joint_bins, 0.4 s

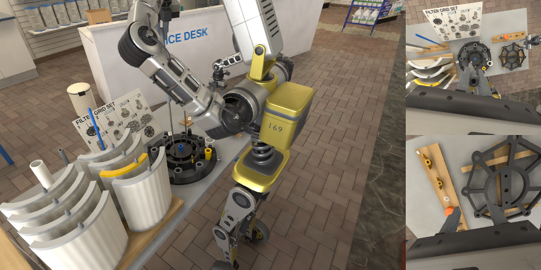R joints 88 55 -122 67 -77 60 -82, 486 -436 122, 0 0 -100, -100 -1 0, 60. L joints 140 24 -92 80 -58 101 39, 411 79 633, 28 -10 -96, -37 -93 -1, 16. Torso joints 484. Base. Camera -227 696 887, 46 -62 -63, -81 -59 0

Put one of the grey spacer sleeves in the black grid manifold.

128 128 128 128 128 128 128 139 125 123 128 122 127 126 126 0 128 128 128 128
